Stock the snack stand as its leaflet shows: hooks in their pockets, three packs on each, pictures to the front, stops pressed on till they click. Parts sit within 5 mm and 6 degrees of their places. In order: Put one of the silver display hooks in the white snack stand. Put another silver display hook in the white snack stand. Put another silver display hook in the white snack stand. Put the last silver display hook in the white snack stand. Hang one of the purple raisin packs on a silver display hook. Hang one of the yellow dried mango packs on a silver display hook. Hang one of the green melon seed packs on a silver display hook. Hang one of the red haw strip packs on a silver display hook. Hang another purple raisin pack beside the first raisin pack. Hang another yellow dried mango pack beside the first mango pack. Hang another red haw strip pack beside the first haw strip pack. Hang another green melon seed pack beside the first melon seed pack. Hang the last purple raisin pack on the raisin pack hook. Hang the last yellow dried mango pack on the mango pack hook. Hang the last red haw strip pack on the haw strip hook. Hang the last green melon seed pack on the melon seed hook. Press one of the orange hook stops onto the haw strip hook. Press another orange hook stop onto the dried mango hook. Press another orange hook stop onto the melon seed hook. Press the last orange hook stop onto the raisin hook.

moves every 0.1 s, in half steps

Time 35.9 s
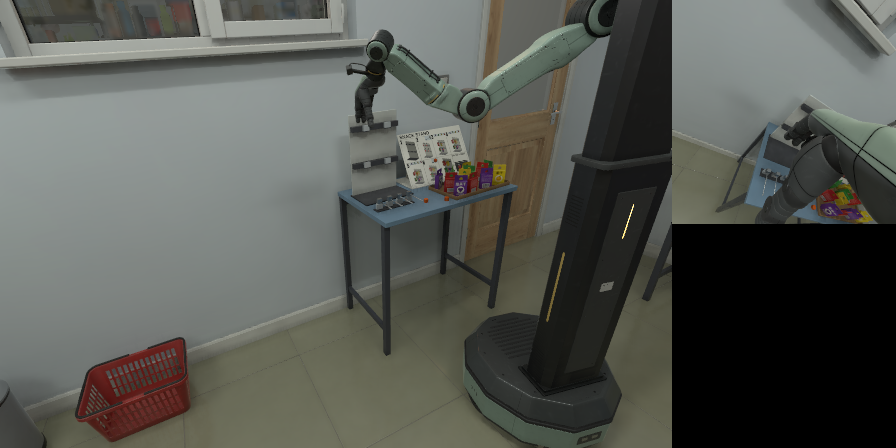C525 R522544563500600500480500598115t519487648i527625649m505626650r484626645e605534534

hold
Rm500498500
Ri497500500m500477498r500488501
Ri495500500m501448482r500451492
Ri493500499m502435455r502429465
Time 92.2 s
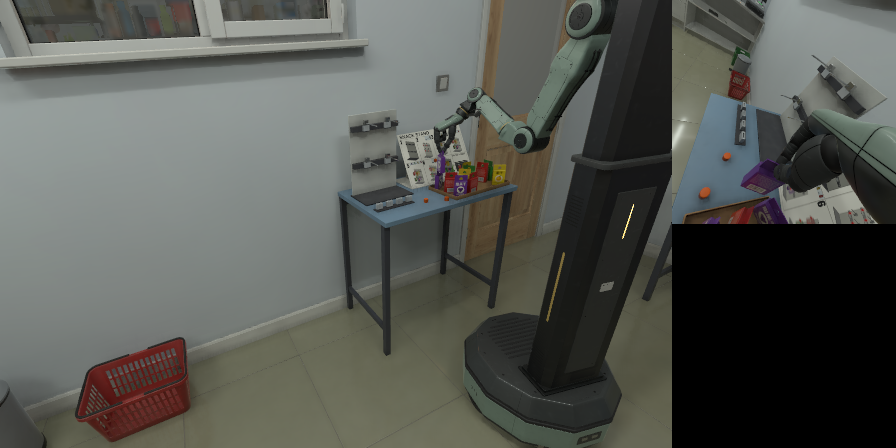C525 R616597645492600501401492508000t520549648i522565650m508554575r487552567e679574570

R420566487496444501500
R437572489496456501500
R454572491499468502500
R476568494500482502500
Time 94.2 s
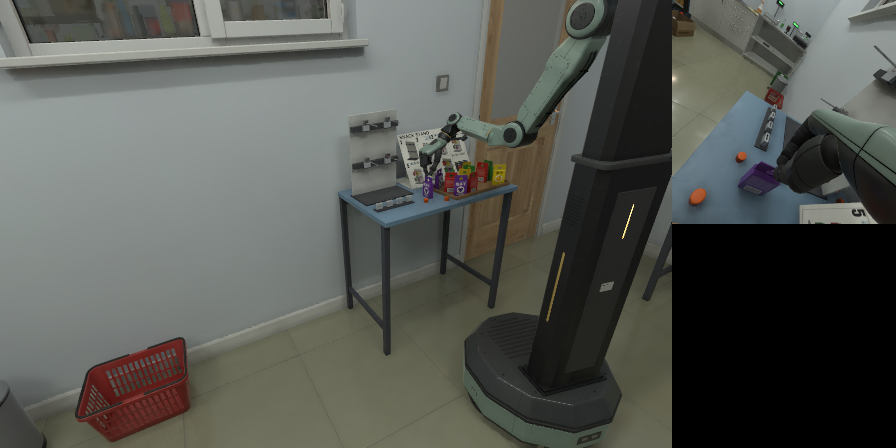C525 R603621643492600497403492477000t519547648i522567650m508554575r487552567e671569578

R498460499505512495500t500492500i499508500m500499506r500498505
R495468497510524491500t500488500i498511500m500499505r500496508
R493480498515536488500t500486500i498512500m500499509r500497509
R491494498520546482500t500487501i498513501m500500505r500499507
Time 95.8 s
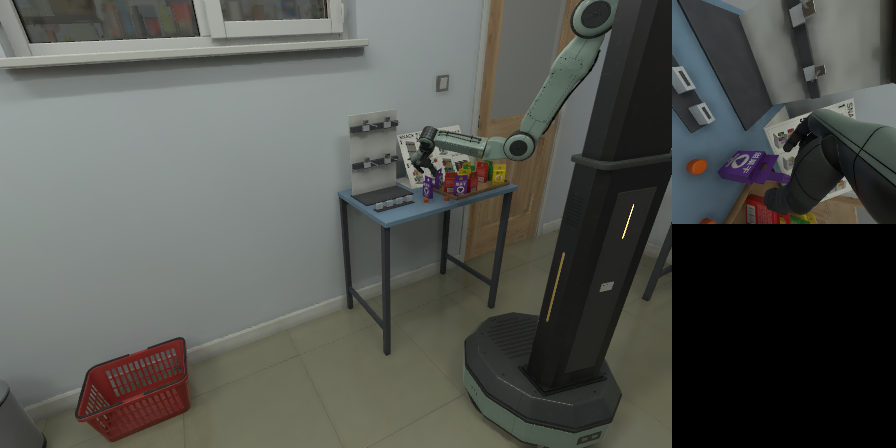C525 R602622642553581526453503588044t519513648i520599650m508553590r487548579e662575555

R500506498511516495500
R500504500505510497500
R500500500501504498500
hold
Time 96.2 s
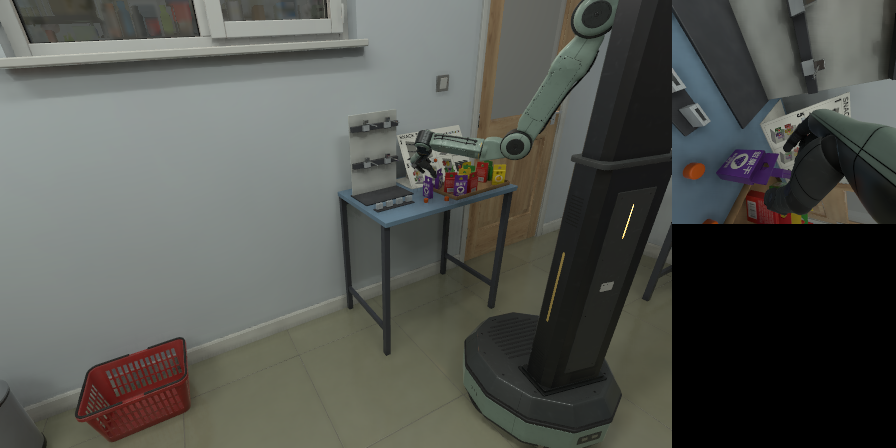C525 R602622642556579525459500591044t519513648i520599650m508553590r487548579e658574555

hold
R502504500
R501518498500502500500
R501532498500506500500
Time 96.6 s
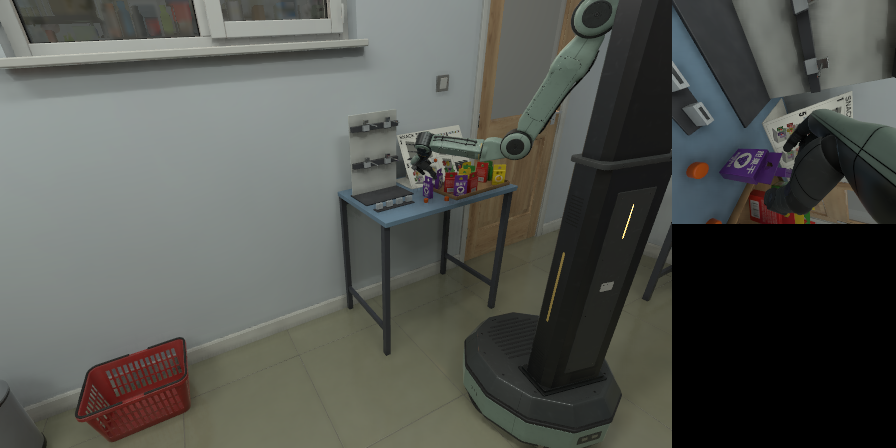C525 R603625642556579525460500592044t519513648i520599650m508553590r487548579e658574555

R500536498
R498536499500502500500
R500532500
R502524500
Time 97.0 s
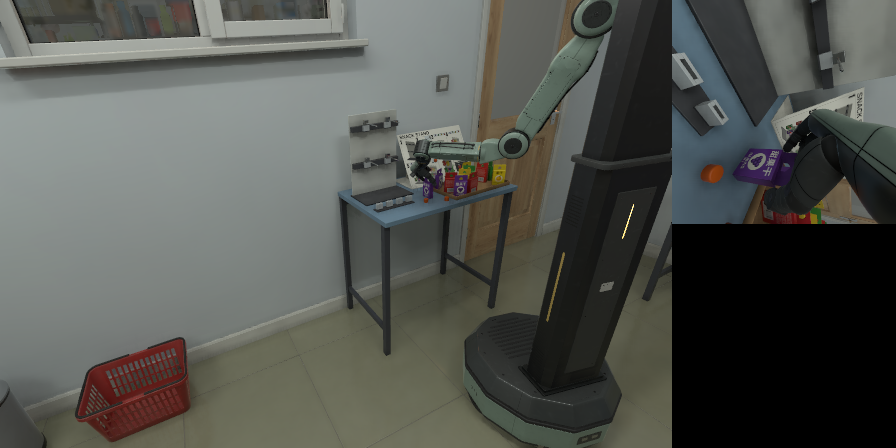C525 R603633642557579524462500592044t519513648i520599650m508553590r487548579e657573556

R500512500
hold
R500500500
hold
Rt500503500i500498500
R500500500t500507500i500495500
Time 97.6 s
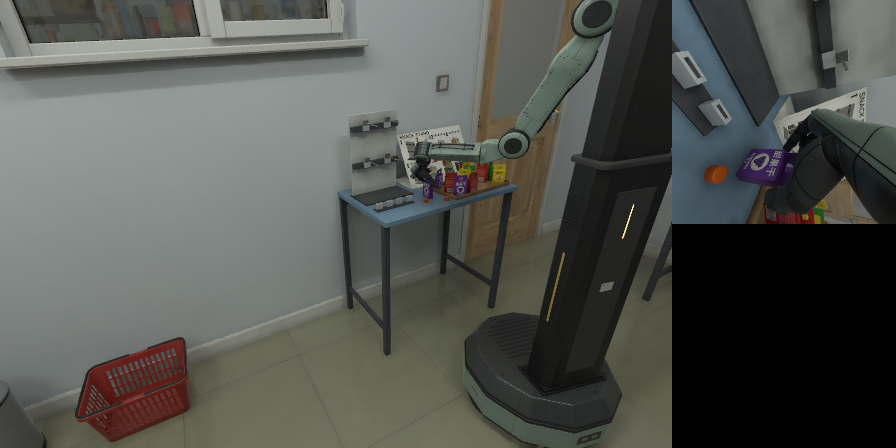C525 R602634642557579524462500592043t519514648i520598650m508553590r487548579e657573556

R500502500500502500500
Ri500495500
Rt500504500i500495500
Ri500495500
Rt500502500i500498500
Rt501506500i501495500m500500497r500500498
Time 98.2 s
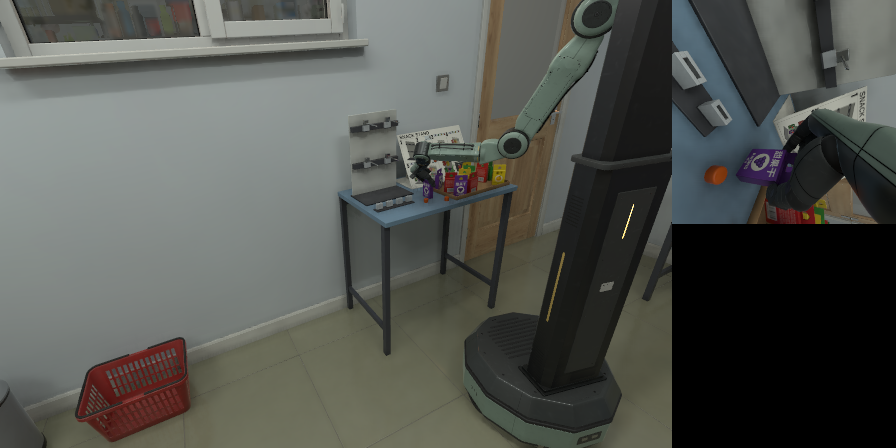C525 R602634642557579523462500593035t519519649i519593650m508553590r487548579e656573556

Rt501510499i501491499m500499496r500500496
hold
Rt501511499i501489499m500500496r500500496
R500496500m500500496r500500497
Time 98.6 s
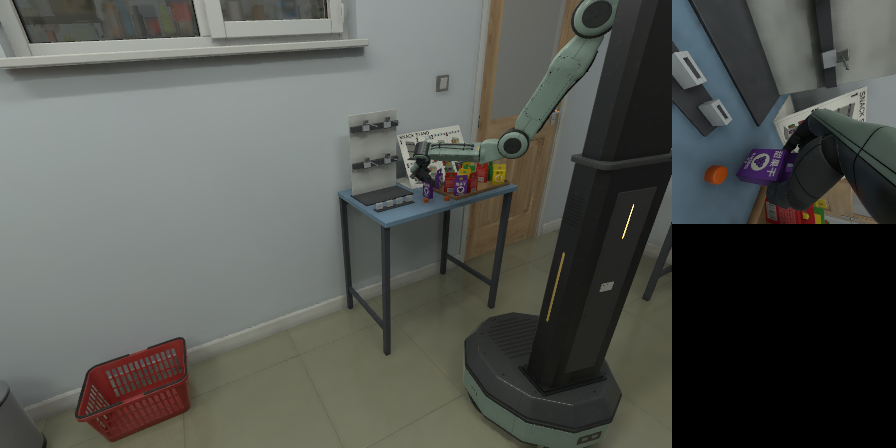C525 R602634642557579523462500593033t519520649i520592650m508552585r487549575e656573556

R500478500m500500496r500500497
R500454498500498502500m500500496r500501497
R493434496500486500500
R486426493498472499500m500500496r500501497
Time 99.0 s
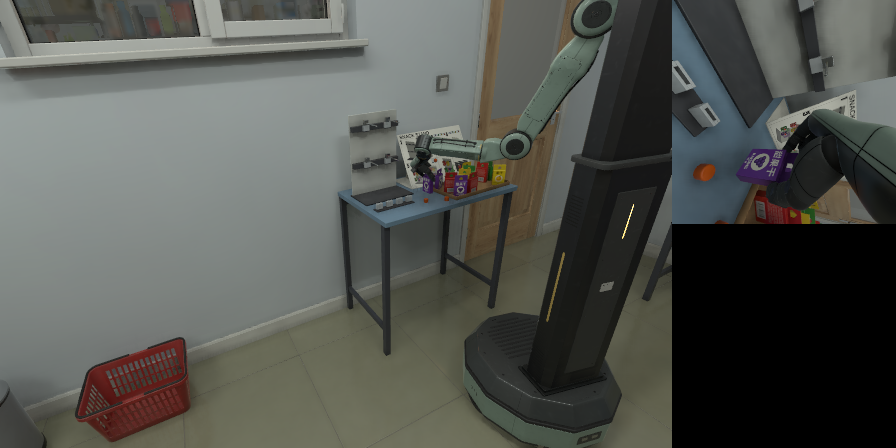C525 R602625641556579526458500591033t520520649i520592650m508553580r487549571e659574555

R479442489496454499500
R474462486498440500500m500501497r500501497
R471476485498436500500
R469484485498436500500
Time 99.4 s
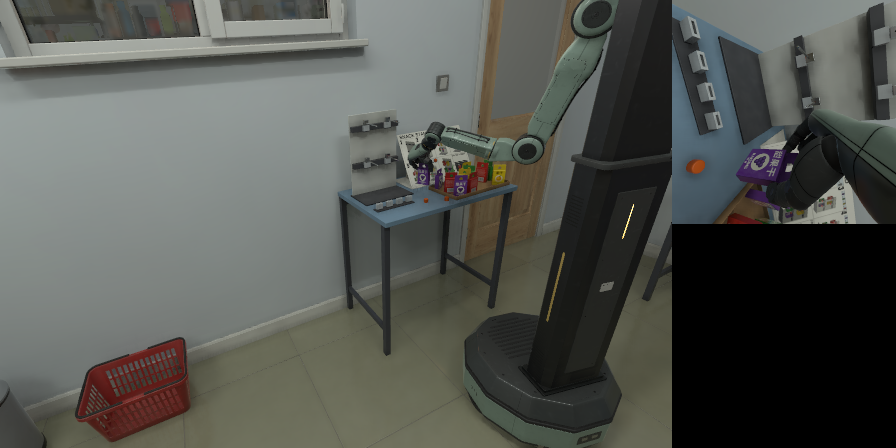C525 R595615639541580544425502566033t520520649i520592650m508553577r487550568e668577550

R470488487498438500500m500501499r500501499
R472490487498440500500
R474490486500442502500
R476492488500444502500
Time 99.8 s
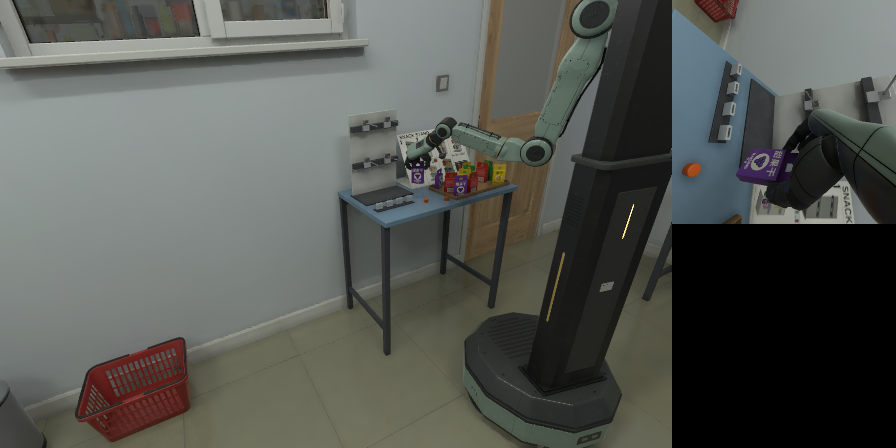C525 R588612636517580558403503525034t520520649i520592650m508554576r487551567e675579547

R475492490500444502500
R475494490500446502500
R474494494499448504500
R472496505499450504500
